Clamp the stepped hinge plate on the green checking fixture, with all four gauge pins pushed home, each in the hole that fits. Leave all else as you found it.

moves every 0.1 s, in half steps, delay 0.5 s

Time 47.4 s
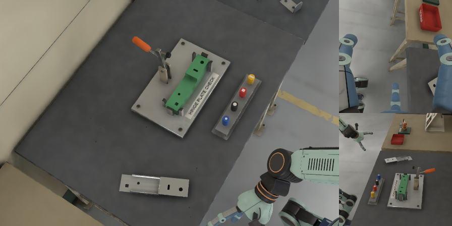C565 R529788291449566445438516577142t500418647i571541647m429541647e615684297

hold
B504498500
B515492500
B529484499
B540478499
B546475499
B544476499
B537479499
B525486499
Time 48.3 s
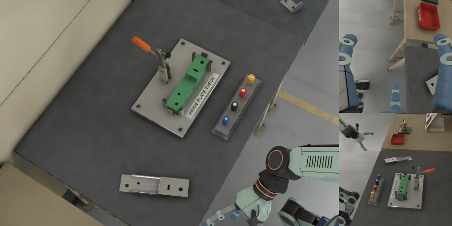C565 R527788297449566445439516577142t500418647i571541647m429541647e612684304

B511494499
hold
hold
hold
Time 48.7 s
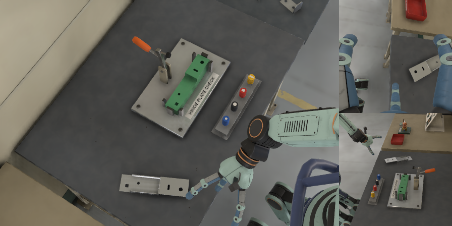C565 R517788318449566445439517577142t500418647i571541647m429541647e603684323

hold
hold
hold
R488504501500496492500t500504500i496498500m504498500
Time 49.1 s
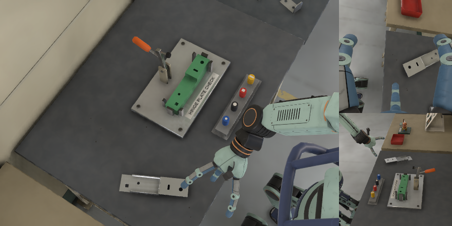C565 R516788320449566445439516577142t500418647i571541647m429541647e601684326

R474510503503494482500t500512500i490494500m510494500
R454520504505490468500t500512500i490494500m510494500
R436528507512488458500t500509499i491495499m509495499
R417536516522492453500t500506500i491495500m509495500
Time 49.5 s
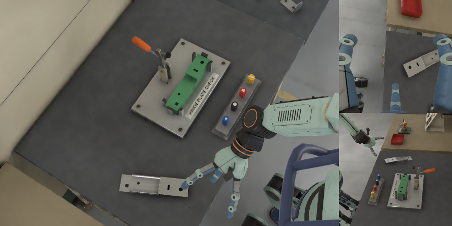C565 R516788321449566445439516577142t500418647i571541647m429541647e601684326

R405540524532498453500t500505500i490495500m510495500
R395540529540508462500t500506500i490494500m510494500
R386538531547514472500t500507500i490494500m510494500
R387532527549518484500t500508500i496498500m504498500
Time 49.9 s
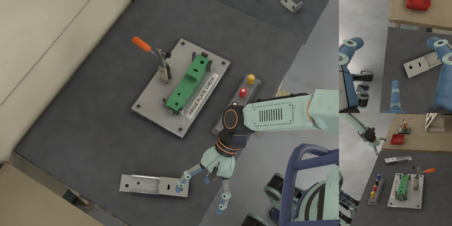C565 R507793322469578446438527574121t500431647i559534647m441534647e588687332

R395526521546520494500t500508500i496498500m504498500
R417530516536518500500t500508500
R446538510524512503500t500500501i494496499m506496499
R472540507514506503500t500510499i480488496m520488496
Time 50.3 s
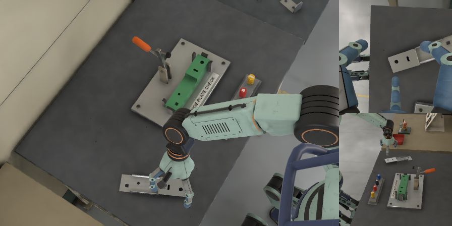C565 R485802329495596471449522583098t500439647i547527647m453527647e563699335

R490538504t500501500i497498500m503498500
R498522502502502502500t500502499i506503501m494503501
Rt500498500
hold
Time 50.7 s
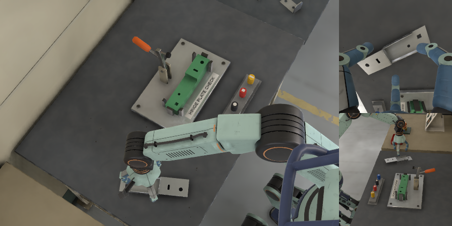C565 R466809333496600498460501592086t500447647i543525647m457525647e548710331

hold
R508514506m499501500
R516526511500498500500i499500500m501500500
R516532511t500506499i492496499m508496499
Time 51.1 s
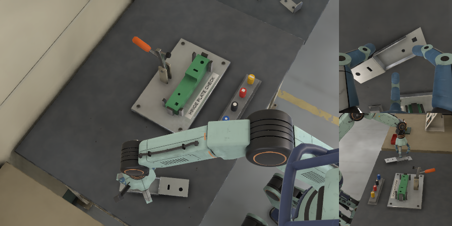C565 R465814334496600501461498592081t500450646i541524647m459524647e545712330

R512534509t500504500i497499500m503498500
R506534504t500509500i490494499m510494499
R502528500t500500501i502501500m498501500
R500516500t500498500
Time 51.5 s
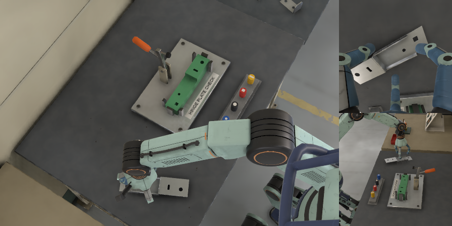C565 R467817335496600501461498592084t500450647i543525647m457525647e545712331

hold
R500502500t500507500i494497501m505497501
Rt500512500i490494500m510494500
Rt500512500i490494500m510494500
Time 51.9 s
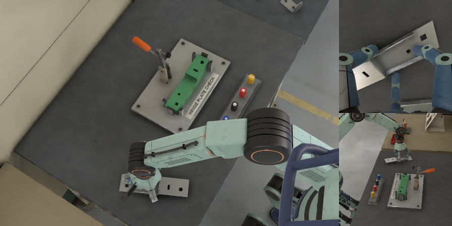C565 R468824336496600500461498592068t500457647i536521646m464521646e544714332

Rt500499500i489494500m507496500
Rt500502499i499500500m502498500
Rt500511497i495497498m511492497
Rt500520494i487493494m520488492
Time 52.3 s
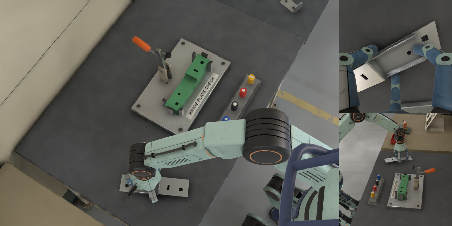C565 R468825336495600501461498592066t500460647i536521647m465520647e544714332

Rt500523493i479488490m526484489
Rm524482490
Rt500521494i490494496m521477490
Ri497498500m516474490
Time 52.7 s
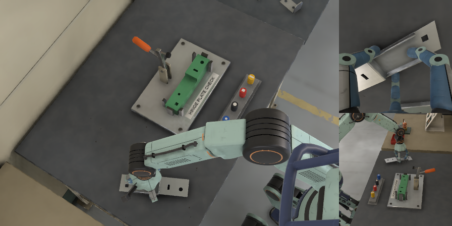C565 R468825336496600501461498592058t500460647i528516646m467519647e544714332

Ri500500502m515473491
hold
R498498500t500521493m514472490
R498484500
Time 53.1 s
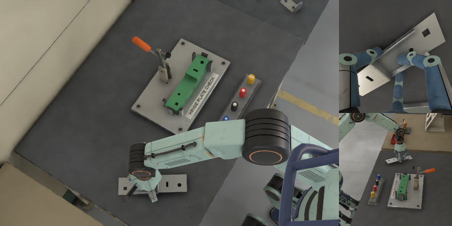C565 R468825336496600500460498592038t500464646i509505637m475525645e544714332

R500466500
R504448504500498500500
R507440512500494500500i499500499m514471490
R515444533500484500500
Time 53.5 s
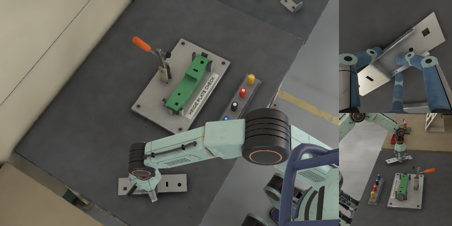C565 R468825336496600500460498592039t500464646i509505639m474524646e544714332

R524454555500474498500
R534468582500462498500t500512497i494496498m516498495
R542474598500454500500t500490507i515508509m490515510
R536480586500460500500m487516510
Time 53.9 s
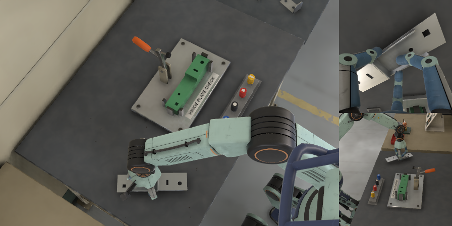C565 R469815337495600500458498591039t500464646i509505639m474523646e548710332

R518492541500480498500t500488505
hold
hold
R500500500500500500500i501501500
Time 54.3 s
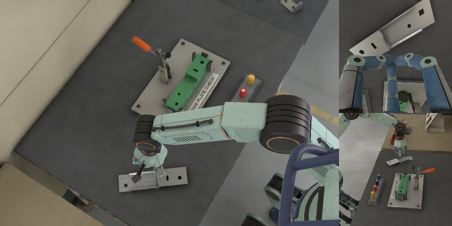C565 R476807354495600499435498576007t500485642i508505640m490502639e555705338

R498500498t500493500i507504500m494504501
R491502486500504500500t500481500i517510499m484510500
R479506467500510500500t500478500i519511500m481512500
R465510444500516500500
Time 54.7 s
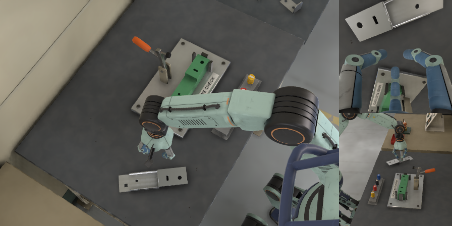C565 R478806359496600498429498570037t500473647i522513647m477513646e556705340

R457512430500518500500i507504500
R461514430502518500500t500498500
R472514445502514500500m499500500
R484520465500508502500
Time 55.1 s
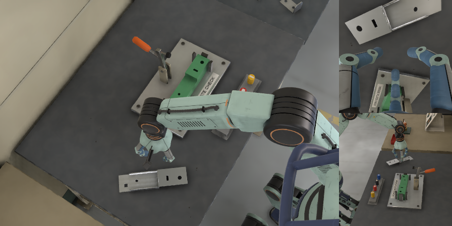C565 R476806356496600498431498573069t500457647i536521647m464521647e555705339

R493524486
R498516498
hold
R500500500
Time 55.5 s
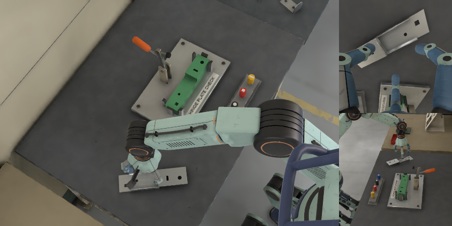C565 R468809342496600500441498581084t500450647i543525647m457525647e549709333

hold
R500504500
R500520500
R500536500t500501500i499499500m502499500
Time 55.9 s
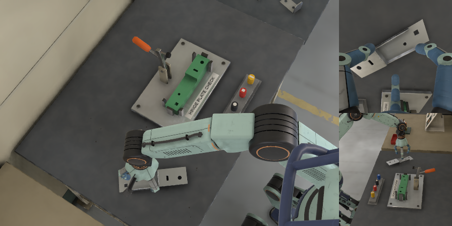C565 R467813340496600500442498581084t500450647i543525647m457525647e547711333

R500542500500502500500t500507499i491495499m509495499
R500540500t500502500i498499500m502499500
R500534500t500510499i488493498m512493498
R500528500t500499500i502501500m498501500
hold
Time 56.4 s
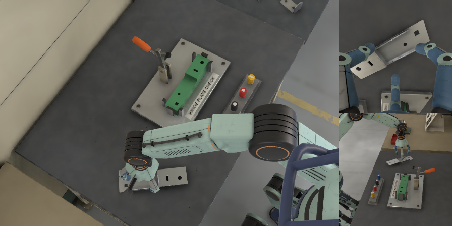C565 R467815340495600500442498581084t500450647i543525647m457525647e546712333

R500504498m494504501
Rt500499500
Rt500509500i492496500m508496500
Rt500512500i490494500m510494500
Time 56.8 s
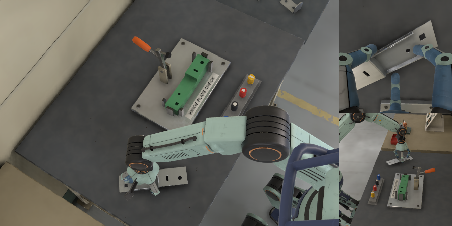C565 R467824340496600500443498582066t500457646i535520646m465520646e543715333

Rt500512500i490494500m510494500
Rt500499500i490494500m499500500
Rt500505499i496498499m506495499
Rt500513496i491495496m516489494
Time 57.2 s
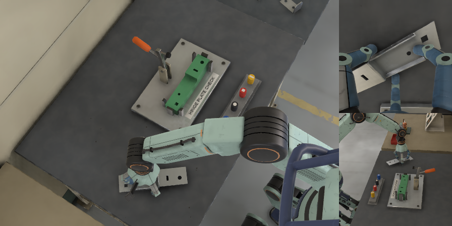C565 R467825340495600500443497582075t500454646i539523646m461523646e543715333

Rt500522494i484491493m526483490
Rt500521493i482489491m525483490
Rt500522493i486492494m523479490
Ri493496497m518475490
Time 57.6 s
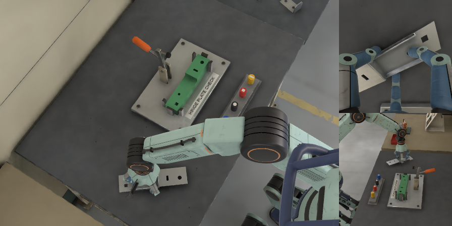C565 R467825340495600500443497582059t500460647i528516647m465521647e543715333

Ri498499500m515473490
R500500502500500500500
hold
R500494500m515472490
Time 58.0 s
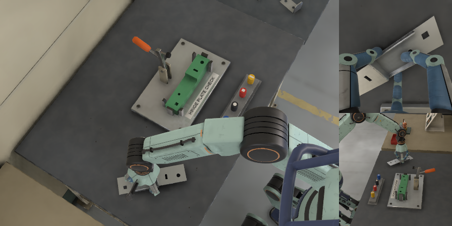C565 R467825340496600500443498582041t500464646i512507639m474525646e543715333

R500480500
R500462500m514471490
R502444504500498500500
R507440514500494498500
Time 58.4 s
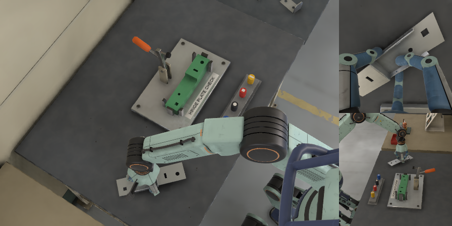C565 R467825340496600499443498582038t500464646i508505638m475524646e543715334

R515446533500486498500
R524456553500478500500
R534462578500468500500
R544468594500460498500m515471490
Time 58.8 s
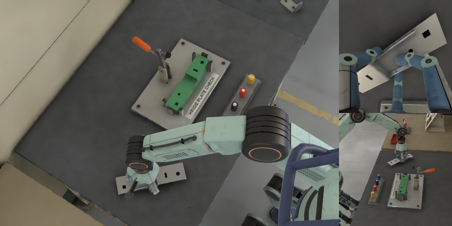C565 R467819340495600499443498582038t500464646i508505638m473523646e546712333

R547474602500458498500
R547476604500458500500
R547480604500458500500
R547484606502456498500
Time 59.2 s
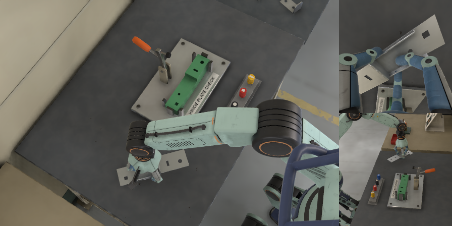C565 R471809349495600499432498573039t500463646i508505638m472523646e552707337

R547490606502456498500
R545494604502458498500t501522493m517472488
R541498600502464500500
R538502594500470500500
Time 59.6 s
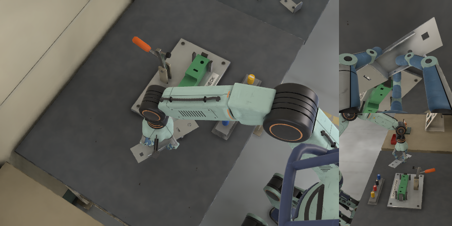C565 R481803371496600497412498548039t500463646i508505638m470522647e559705345

R532508586500480498500
R525510575502488498500
R515510557502494500500
R510506537502498500500
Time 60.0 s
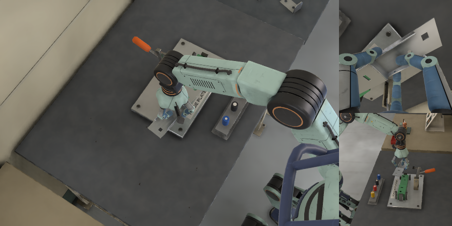C565 R492802395497600496402498518040t500463646i508505638m469521647e561706353

R505502518
hold
hold
hold
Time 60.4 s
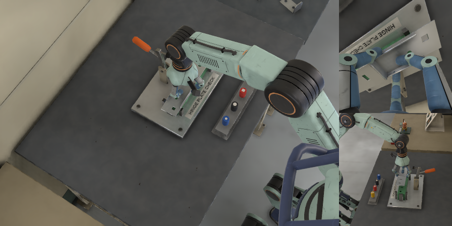C565 R499804413498600496400498504040t500463646i508505638m468520647e561711361

R500502500
R500506502502500502500
R500508504502502504500
R500506504500502504500
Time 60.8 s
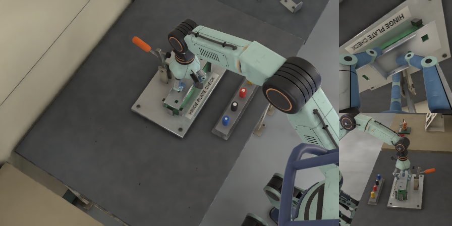C565 R500804416498600496400498503040t500463646i508505638m468520647e561712362

R502508504
R502508502502500502500
R502508502
R502508502
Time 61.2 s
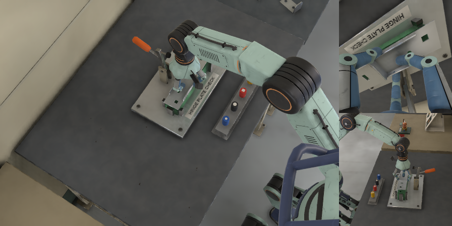C565 R499806416497600497400497504040t500463646i508505638m468520647e561712363

R502510502
R500510502
R500508502500502500500
R500508502
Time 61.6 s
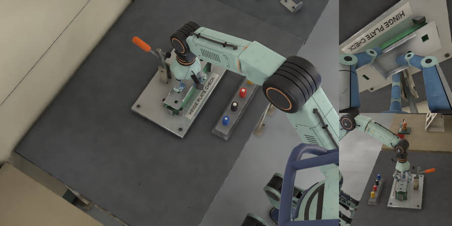C565 R499808417495600497400495504040t500463646i508505638m468520647e561712363

R502508500500500500500
R502508500
R500506500
hold
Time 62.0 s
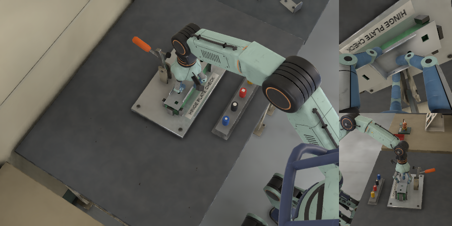C565 R500810418495600497400495505040t500463646i508505638m468520647e561713364

hold
R500504500t501515496m514480493
Rt500505499m504494499
R500502500t500499500i501501500m499501500
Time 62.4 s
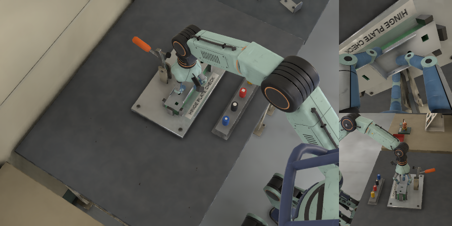C565 R500812418495600497400495505040t500463646i508505638m468520647e560714364

Rt500497500i503502501m497501500
Rt500495500i507504502m496502500
Rt500490500i522513506m491503499
Ri524513507m494502500
Rt500498500i520511505m498499499
R500496500t500502500i511507503m501498500
R500482500t500503500i507504501
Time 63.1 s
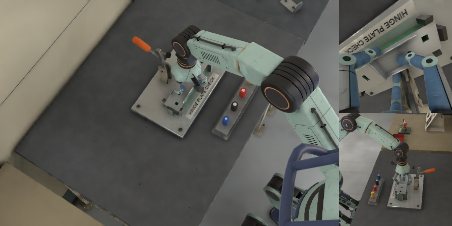C565 R500812418495600497400495505047t500460646i511506639m465523647e560714364

R502468498t500507500i494497501m506496500
R514464493500502498500t500512500i490494500m510494500
R533468485502508496500t500512500i490494500m511494500
R559470481502514494500t500512500i491495500m511494500
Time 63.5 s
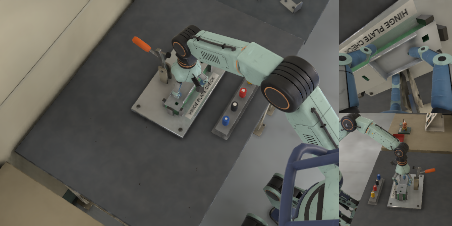C565 R500812418495600497400495505072t500454647i535520646m460523647e560714364

R583474480502522492500t500505500i496498500m509495500
R603482485502530494500t500505500i496498500m505497500
R613492491500534496500t500503499i497498499m503498499
R616498495500536498500t500509497i489493496m510494496
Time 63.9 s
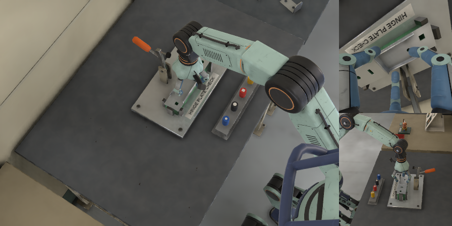C565 R503805416496600498400496508053t500465647i528516647m469518647e564709361

R608502497500536498500t500504499i496497498m505497498
R594506496498532498500t500508498i490494496m511494496
R576514497498524498500t500497502i505503502m495503502
R546522500500514498500i506504503
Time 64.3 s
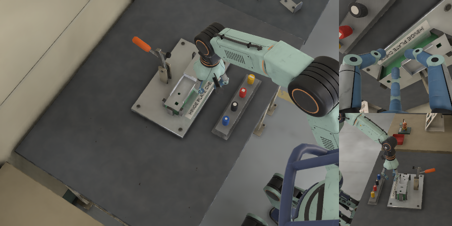C565 R525801413499600500404499528038t500473646i523513646m477513647e576698353

R520524501500508498500m493504503
R506514500
R502504500
hold
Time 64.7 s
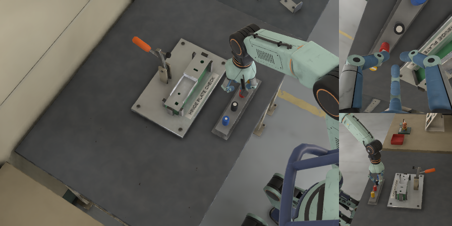C565 R546803412499600500413499550021t500479645i515508643m485509644e584693349

hold
R500512500
R500524500500498500500t500501500
R500528500t500506498i493496497m507496497
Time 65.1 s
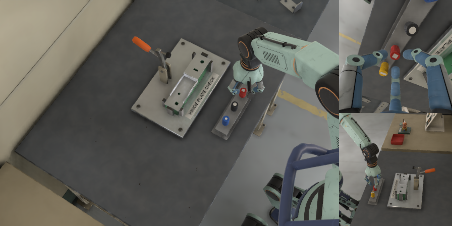C565 R549806412500600500415500553035t500475647i522513647m478513647e584693350

R500524500t500503500i498499500m502499500
R500514498t500506498i492495497m508495497
Rt500499501i502501501m498501501
R500500500i502501501m498501501
Rt500502501i499500502m501499502
